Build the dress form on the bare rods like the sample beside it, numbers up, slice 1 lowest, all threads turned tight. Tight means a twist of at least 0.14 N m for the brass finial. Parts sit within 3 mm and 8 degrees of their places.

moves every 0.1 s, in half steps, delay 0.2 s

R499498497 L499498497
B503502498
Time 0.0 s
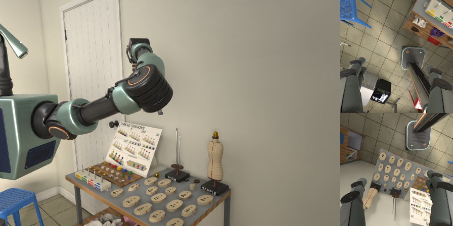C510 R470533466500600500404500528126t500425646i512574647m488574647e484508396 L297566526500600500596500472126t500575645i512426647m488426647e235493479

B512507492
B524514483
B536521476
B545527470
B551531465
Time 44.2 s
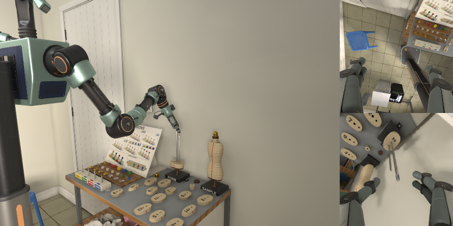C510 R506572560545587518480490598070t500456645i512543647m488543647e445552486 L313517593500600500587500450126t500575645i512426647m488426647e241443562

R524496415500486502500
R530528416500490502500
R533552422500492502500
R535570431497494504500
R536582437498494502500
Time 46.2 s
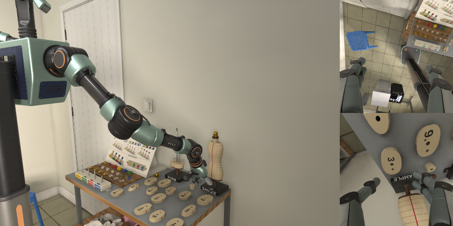C510 R536631498529590532440490580070t500456645i512543647m488543647e458541447 L313516593500600500587500450126t500575645i512426647m488426647e241443562

hold
hold
hold
hold
R500496502
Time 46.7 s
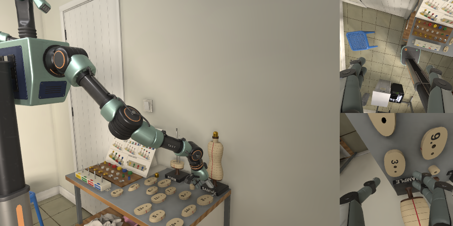C510 R537632497529590532440491579070t500456645i512543647m488543647e458541447 L313517593500600500587500450126t500575645i512426647m488426647e241443562

hold
hold
hold
R498518500502498500500
R498540500502498498500
R498548502
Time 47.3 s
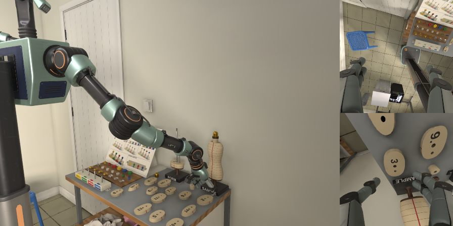C510 R537632497529590532440491579070t500456645i512543647m488543647e458541448 L313517593500600500587500450126t500575645i512426647m488426647e241443562

R498540500t500504500i500496500m500496500
R498528500t500512500i500488500m500488500
R498516498t500512500i500488500m500488500
Rt500502500i500498500m500498500
Rt500505499i500496499m500497499
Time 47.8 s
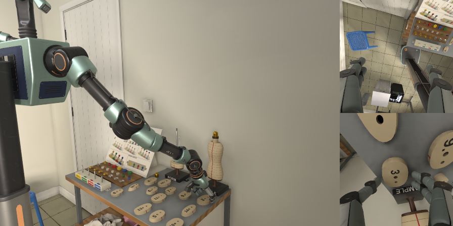C510 R537643498529590533439491579062t500460645i512539647m488539647e458544459 L313517593500600500587500450126t500575645i512426647m488426647e241443562

Rt500509498i500492498m500495499
R498500500t500511498i500491498m500493499
Rt500511498i500489498m500493499
Ri500488498m500494499
R498496500
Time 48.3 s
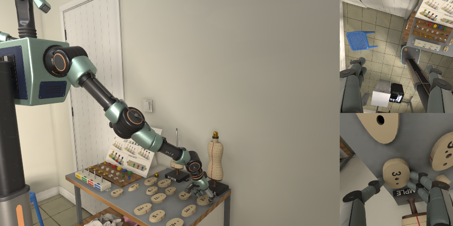C510 R537643497529590533439491579049t500467645i512535646m488530646e458544460 L313517593500600500587500450126t500575645i512426647m488426647e241443562

R498482498t500511498
R500462500
R492446513500508500500
R483434530500518500500
R477428543502528500500
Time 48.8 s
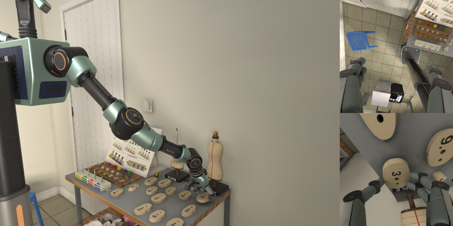C510 R537639498530590533440491579048t500467645i512535646m488529646e457544455 L313517593500600500587500450126t500575645i512426647m488426647e241443562

R474422549502532502500
R469418552500536502500
R467414553500538500500
R465410555502540498500
R466410551502540500500
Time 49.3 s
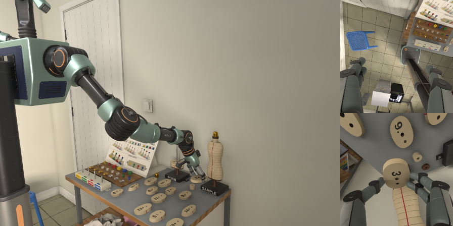C510 R531619510537590523463491592048t500467645i512535646m488529646e456541443 L313517593500600500587500450126t500575645i512426647m488426647e241443562

R465410553500540500500
R467412552500540500500
R469412554500540500500
R471412552500540502500
R469412552500540502500
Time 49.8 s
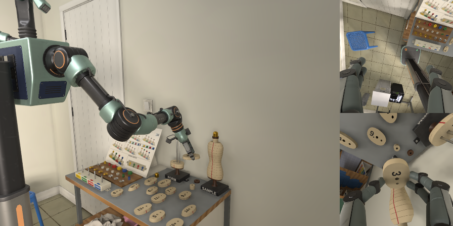C510 R522596523544590509498491600048t500467645i512535646m488529646e456543448 L313517593500600500587500450126t500575645i512426647m488426647e241443562

R469410552500540500500
R471414556500538500500
R472414564500536500500
R474428577500536498500
R475444593500538498500
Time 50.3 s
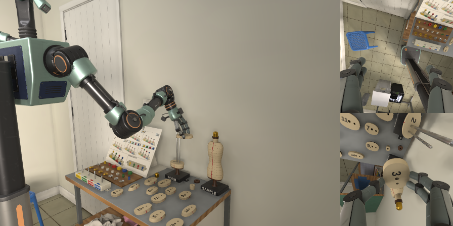C510 R515573538543590494533490594048t500467645i512535646m488529646e454548473 L313517593500600500587500450126t500575645i512426647m488426647e241443562

R473472593500538498500
R463498581500536500500
R463516555498530500500
R480516521498516500500
R496510501
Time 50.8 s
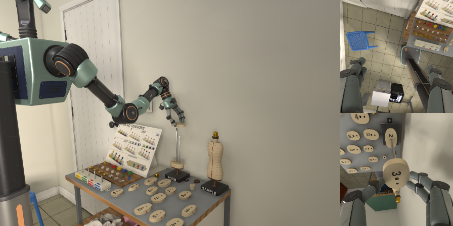C510 R507565560539590480562491578048t500467645i512535646m488529646e445543508 L313517593500600500587500450126t500575645i512426647m488426647e241443562

hold
hold
hold
hold
hold
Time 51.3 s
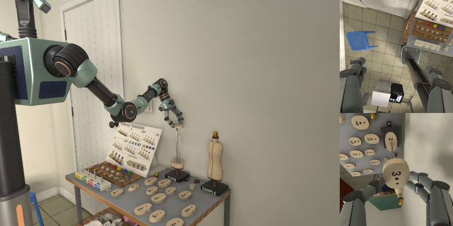C510 R506567561538589477566491575048t500467645i512535646m488529646e442542512 L313516593500600500587500450126t500575645i512426647m488426647e241444562

R499502496502500500500
R499506492502502500500
R499508492
R501508496
R500510498
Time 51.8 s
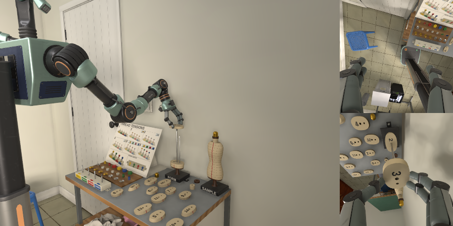C510 R505568561538590478566490574048t500467645i512535646m488529646e442542511 L313517593500600500587500450126t500575645i512426647m488426647e241444562

R498510498
R498506498
hold
hold
hold
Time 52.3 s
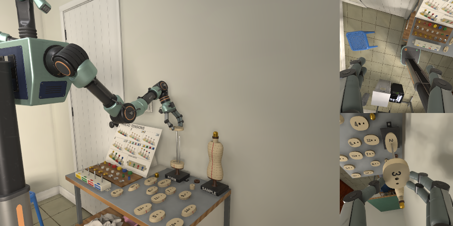C510 R505571561538590478566491574048t500467645i512535646m488529646e442543510 L313517593500600500587500450126t500575645i512426647m488426647e241444562

hold
R500518498
R500536498
R498542498
R498540498
R499542496
R499550496
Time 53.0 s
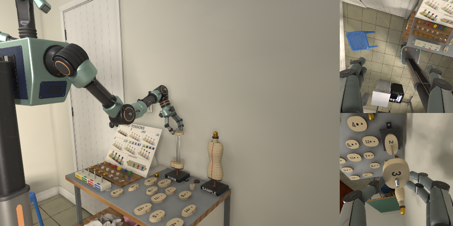C510 R506578561538590477566491574048t500467645i512535646m488529646e441544510 L313517593500600500587500450126t500575645i512426647m488426647e241444562

R500562498
R498576498
R498586498
R500588498502500500500
R500586498
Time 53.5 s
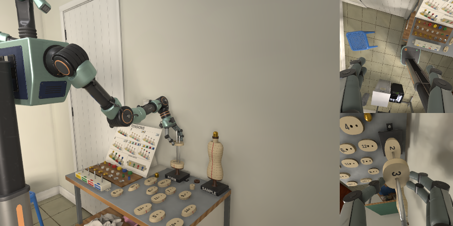C510 R505595561538590477566491574048t500467645i512535646m488529646e439546508 L313517593500600500587500450126t500575645i512426647m488426647e241444562

R498580498
R498568498
R498552498
R498532498
R498516498t500508499i500491499m500495499
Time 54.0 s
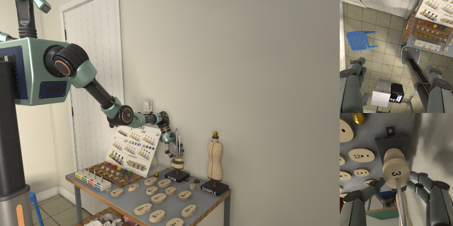C510 R505616561538590477566491574048t500467645i512535646m488529646e439545510 L313517593500600500587500450126t500575645i512426647m488426647e241444562

R498506498t500503500i500497500m500498500
Rt500499500i500501500m500501500
Rt500498500i500502500m500502500
R500500498t500497500i500503500m500504500
Rt500496500i500504500m500505500
hold
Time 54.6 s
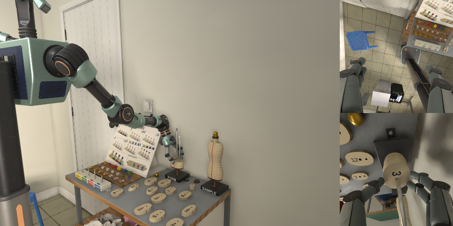C510 R505620561538590478566490574051t500466645i512537647m488530646e439544512 L313517593500600500587500450126t500575645i512426647m488426647e241444562

Rt500497500i500500499m500505500
Ri500499500
hold
hold
hold
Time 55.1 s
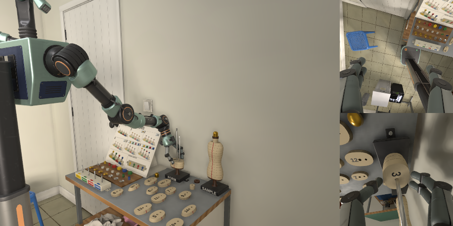C510 R505620561538590478566490574060t500461645i512539646m488537646e439544512 L313517593500600500587500450126t500575645i512426647m488426647e241444562

hold
hold
R501498496
hold
R499498496
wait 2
R498494498 L498494498
R500482498e503480505 L498482498e504480501
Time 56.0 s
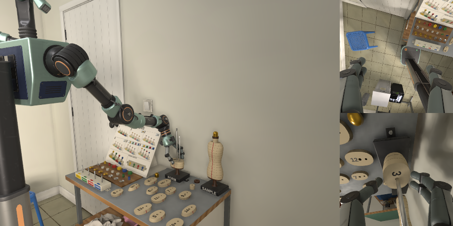C510 R505620561538590478566490574060t500461645i512539647m488537646e439544511 L313517593500600500587500450126t500575645i512426647m488426647e241444562

R501472496e503466507 L499472496e502470502
R501470496e503464507 L499472496e502470502
R499484496e501480504 L499484496e504480503
hold
hold
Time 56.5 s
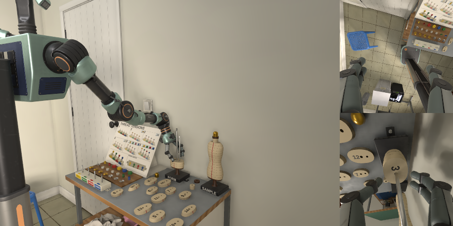C510 R506615561538590478566490574060t500461645i512539647m488537646e439540511 L313512593500600500587500450126t500575645i512426647m488426647e241439562

hold
hold
R498490498t500497500i500502500m500503500
R499482496500498500500t500495500i500504500m500505500
R501464496500484500500
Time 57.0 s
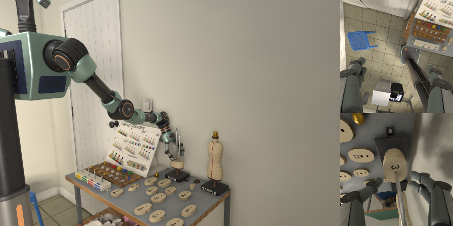C510 R506615561538590478566490574060t500461645i512539647m488537646e439539512 L313512593500600500587500450126t500575645i512426647m488426647e241438562

R501446494500470500500
R499426494500462500500
R499412496500460500500t500504500i500497500m500497500
R503406496500462500500
R503404496500462500500t500503500
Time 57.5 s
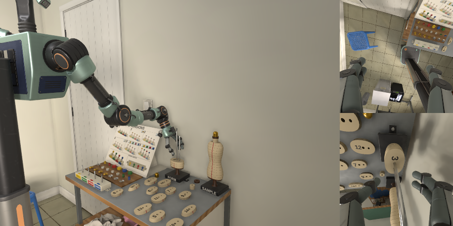C510 R505604561541590485552490585069t500456645i512542647m488542646e437545503 L313512593500600500587500450126t500575645i512426647m488426647e241439562

R503400496500462500500t500504500i500497500m500497500
R503406496498462502500t500501500i500499500m500499500
R503416496498460502500
R497434495500462500500t500499500
R478454486500464500500
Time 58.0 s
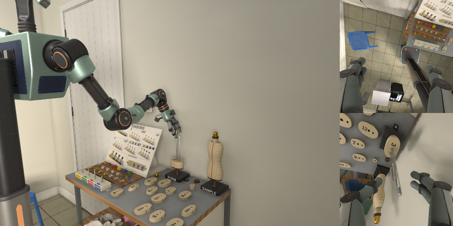C510 R506579561544590501518490598060t500461645i512539647m488538646e440547495 L313512593500600500587500450126t500575645i512426647m488426647e241438562

R457474477500468500500
R440498470500470500500
R432518467500472500500
R434540469500474500500
R439556474500474502500
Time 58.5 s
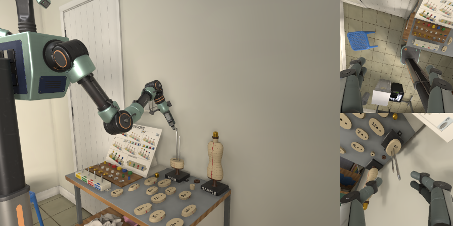C510 R498569557542590514487491599061t500461645i512539647m488538646e440550485 L313512593500600500587500450126t500575645i512426647m488426647e241438562

R449572480500472502500
R454584483500472500500
R460592484500472500500
R462600486502470500500
R461604488502468500500
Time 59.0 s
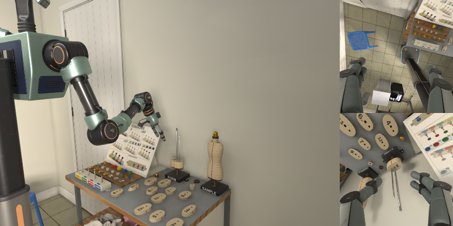C510 R483585552537590524462491592061t500461645i512539647m488538646e428556470 L313512593500600500587500450126t500575645i512426647m488426647e241438562

R463604488500468500500
R468600487500470500500
R467596489502470500500
R471586489502474500500
R477568490500478500500
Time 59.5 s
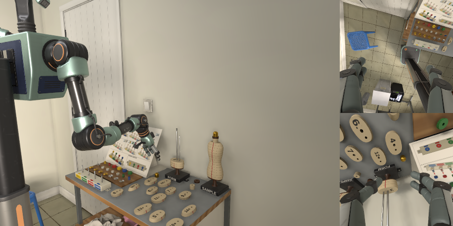C510 R473612549529590533439491578061t500461645i512539647m488538646e418558460 L313512593500600500587500450126t500575645i512426647m488426647e241438562

R487538494
hold
hold
hold
R500502498 L499502496
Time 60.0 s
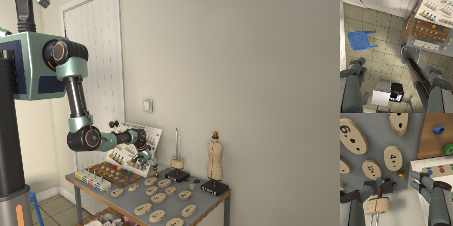C510 R468627548523590537427491568061t500461645i512539647m488538646e415558459 L313512593500600500587500450126t500575645i512426647m488426647e241438562

R500514498e500516500 L499514496e502514498
R498526498e500530498 L500524498e505520497
R498526498e500530498 L500526498e505522497
R500512498e502516498 L500512498e500514498
hold
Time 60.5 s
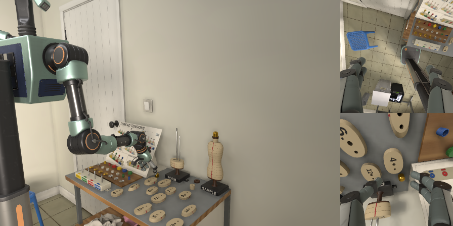C510 R468631548523590537427491568061t500461645i512539647m488538646e415562459 L313515593500600500587500450126t500575645i512426647m488426647e241441562

L499498496
hold
hold
R500514498
R502528498500498500500
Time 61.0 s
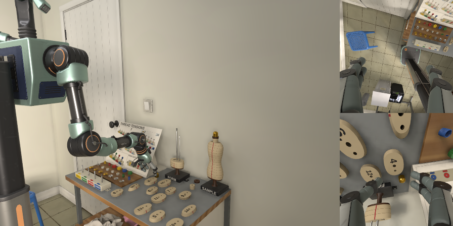C510 R468632548523590537427491568061t500461645i512539647m488538646e415564459 L313516593500600500587500450126t500575645i512426647m488426647e241443562

R502538498
R502538500
R500536498
R498528498t500504500i500496500m500496500
R498518498t500503500i500498500m500498500
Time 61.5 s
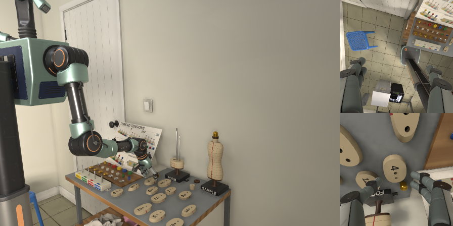C510 R468640548523590537427491567061t500461645i512539647m488538646e415564461 L313517593500600500587500450126t500575645i512426647m488426647e241443562

R500510498t500504500i500497500m500497501
Rt500503500i500497500m500497500
Rt500505500i500495500m500495500
Ri500495500m500495500
Rt500505500i500495500m500495500
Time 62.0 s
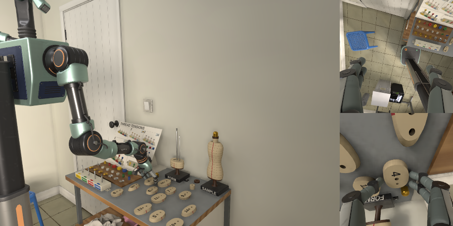C510 R468643548523590537427491567054t500464645i512535647m488534646e415564463 L312517593500600500587500450126t500575645i512426647m488426647e241443562

Rt500502500i500499500m500499500
Rt500506499i500496499m500498499
Rt500510498i500493498m500495499
R498494500t500511498i500491498m500494499e500490500 L500488498e502488500
R498480500t500512498i500490498m500494499e500478500 L500476498e502474500
R500470498i500489498m500494499e500470500 L501470496e500470500
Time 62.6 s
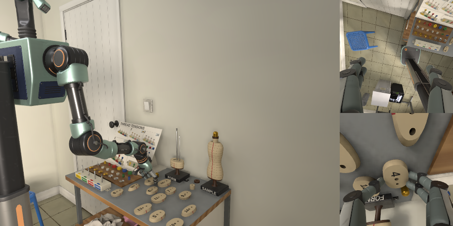C510 R469643548523590537427491567046t500468645i512533646m488528646e415564463 L313516593500600500587500450126t500575645i512426647m488426647e241443562

R499474496e500476498 L499476494e500478502
L499488496
hold
hold
hold
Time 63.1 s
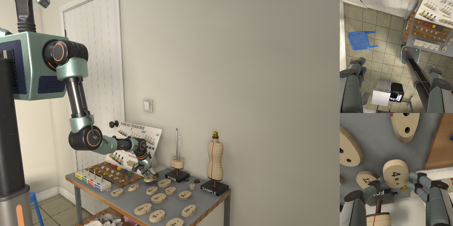C510 R468639547523590537427491567045t500468645i512533646m488528646e415559463 L313511593500600500587500450126t500575645i512426647m488426647e241438562

hold
R500480498
R502462498500502500500
R506448499500512500500
R512440502500522500500
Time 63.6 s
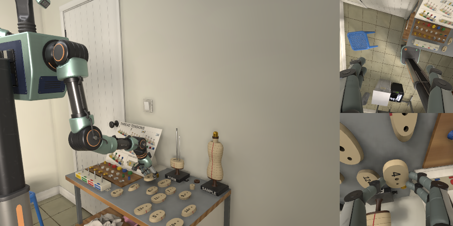C510 R468636548523590537427491568045t500468645i512533646m488528646e415559462 L313512593500600500587500450126t500575645i512426647m488426647e241438562

R516432503500532500500
R519428505500538500500
R521426505500540500500
R521426505500540500500
R519428505500540500500
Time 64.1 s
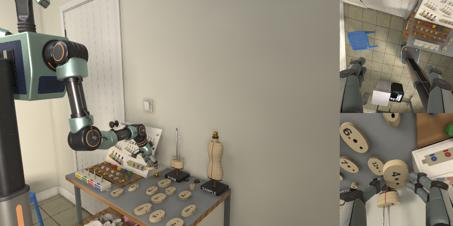C510 R472620549531590530446491584045t500468645i512533646m488528646e415559462 L313512593500600500587500450126t500575645i512426647m488426647e241438562

R520428503500538500500
R520428503500536500500
R518430503500536500500
R517428505500538500500
R517428505500538500500
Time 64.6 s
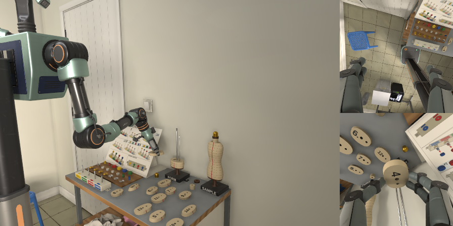C510 R478601550540590518478490597045t500468645i512533646m488528646e416559469 L313512593500600500587500450126t500575645i512426647m488426647e241438562

R518428503500536500500
R520426503500536500500
R520430503500534500500
R523430508500534498500
R528434513500536498500
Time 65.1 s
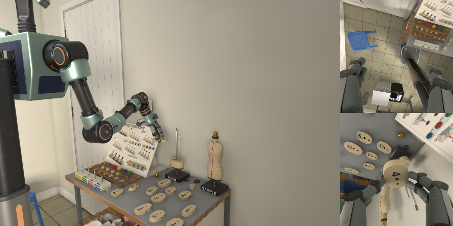C510 R482582551543590504511490599045t500468645i512533646m488528646e421558482 L313512593500600500587500450126t500575645i512426647m488426647e241438562

R534438518500536498500
R543446523501534496500
R552454527501534496500
R562466528500536498500
R565480527500538500500
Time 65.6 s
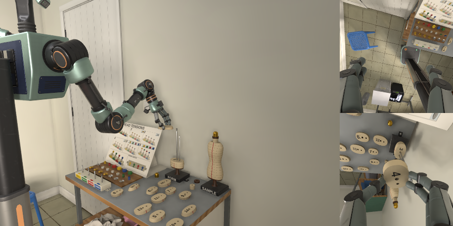C510 R491567556545589491541489591045t500468645i512533646m488528646e429551497 L313512593500600500587500450126t500575645i512426647m488426647e241439562

R558502517499538504500
R543518509499536504500
R522520500502522502500
R507512497
hold
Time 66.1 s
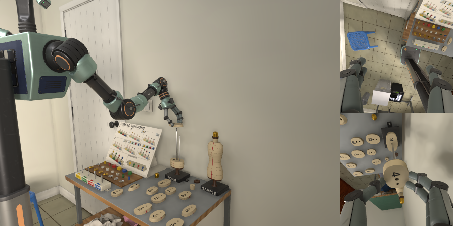C510 R505566561537590476569491572045t500468645i512533646m488528646e442538511 L313512593500600500587500450126t500575645i512426647m488426647e241439562

hold
hold
hold
Rm500493498
hold
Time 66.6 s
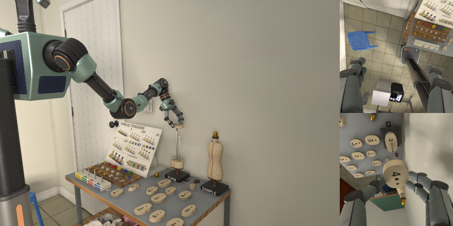C510 R505567561537590476569490571045t500468645i512533646m488528646e442538511 L313511593500600500587500450126t500575645i512426647m488426647e241439562

R500500498
R500504500498502500500
R500508500
R500508500
R498510498
